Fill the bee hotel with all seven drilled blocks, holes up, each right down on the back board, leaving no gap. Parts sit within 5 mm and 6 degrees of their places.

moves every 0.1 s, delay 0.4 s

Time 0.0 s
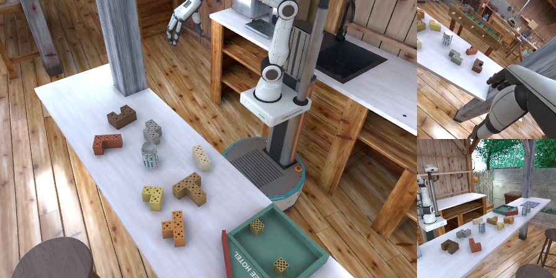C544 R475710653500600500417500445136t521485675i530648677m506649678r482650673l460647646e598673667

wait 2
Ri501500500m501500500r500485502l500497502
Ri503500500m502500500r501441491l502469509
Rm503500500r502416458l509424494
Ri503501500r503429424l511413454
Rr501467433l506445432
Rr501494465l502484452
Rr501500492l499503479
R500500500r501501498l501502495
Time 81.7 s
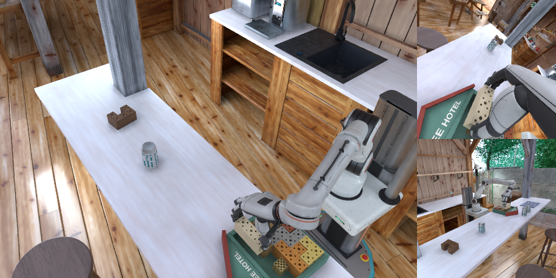C544 R538752402499600502440498580113t522501677i533634678m509635678r486560580l469559572e626686458

R499507501498501500500
R498511501
R499511501
R501510501
R502509501
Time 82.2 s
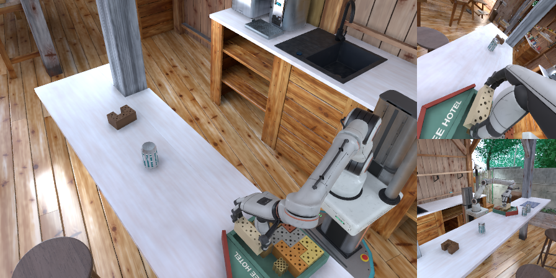C544 R538753402500600501440499580113t522501677i533634678m509635678r486560580l469559572e626686459

R502509502
R501509502
R500511502
R499515502
R498516502
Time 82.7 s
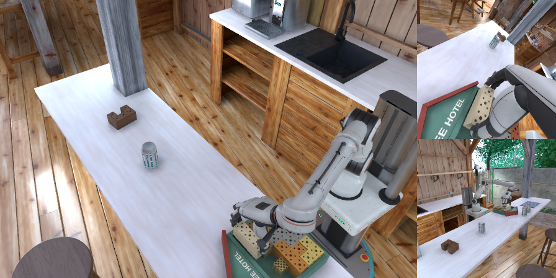C544 R537759401500600500441500580113t522501677i533634678m509635678r486560580l469559572e626686459

R499514502
R500509502
hold
hold
hold
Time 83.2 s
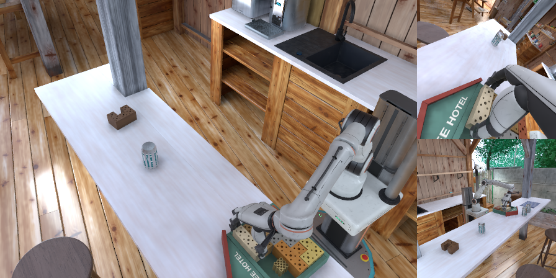C544 R537767402500600500440500580112t522501677i533634678m509635678r486560580l469559572e625687458

hold
R501500502t500525500i499489501m500487499r500501499
Rt500508501i500496501m500496500
Rt500499500i500501500m500501500r500499500
R501499501t500499500i500501500r500499500
Rt500499500i500502500m500502500
Rt500499500i500502500m500502500
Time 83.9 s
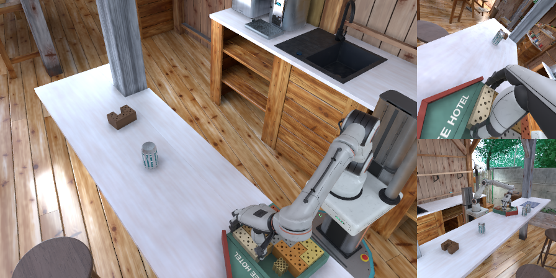C544 R537769402500600500440500580113t522501677i533634678m509634678r486561580l469559572e625687458

hold
R500493501t500493500i500506500m500506500r500499502l500499502
R499485501t500491499i500509499m500509500r500499505l501497507
R500476501t500491499r500499505l500498505
R500472502r500498509l501497505
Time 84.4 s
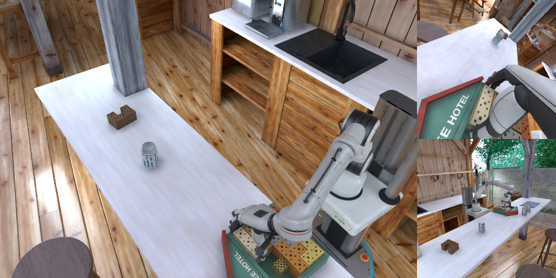C544 R537769402500600500440500580119t522497677i534637678m509637678r486560580l469559572e625687458

R500472502i500501500l501497504
R500476502r499499506l501498504
R501484501
Rr500500503l501500502
Rr500500502l501501502
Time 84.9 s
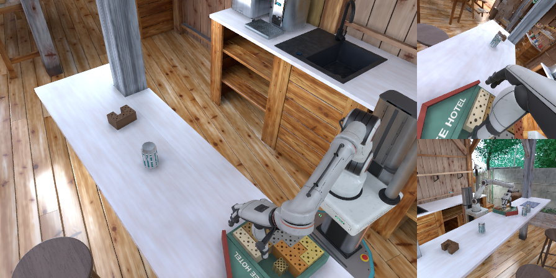C544 R537761402499600500441500580136t522487676i534646678m509646678r486558586l469557578e626686459

hold
Rl500501502
hold
R500499502
hold
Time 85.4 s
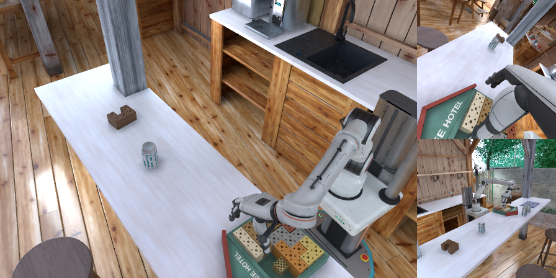C544 R537754402500600500440500580136t522486676i534647678m509646678r486557593l470554583e626686459

R500499502
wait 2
B501499500
B503494500
B506485500
B510476500
B514467500
